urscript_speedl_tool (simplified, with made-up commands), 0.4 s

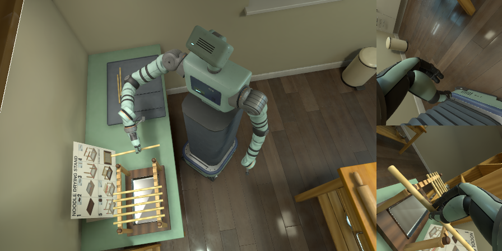R -345 1197 411, -8 96 -28, 33 -24 -91, 7, tips 13 28 106, 18 47 106, 4 47 106. L 326 1745 481, -35 92 20, -91 -28 -30, 30, tips 13 -18 104, 17 -61 105, 3 -60 105. Base. Camera 2300, -6 91 41, 100 6 0

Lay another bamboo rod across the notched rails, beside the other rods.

right: speedl(in_tool([-0.066, 0.241, 0.091, -0.39, 0.13, 0.29]), a=5)
right: rq_move(255)
right: set_thumb([0.001, -0.002, 0.002])
right: set_index([0.000, 0.000, 0.000])
right: set_middle([0.000, -0.003, -0.002])
left: speedl(in_tool([0.000, 0.000, 0.000, 0.00, 0.00, 0.00]), a=5)
left: rq_move(161)
left: set_thumb([0.000, 0.000, 0.000])
left: set_index([0.000, 0.000, 0.000])
left: set_middle([0.000, 0.000, 0.000])
set_base([0.000, 0.000, 0.000])
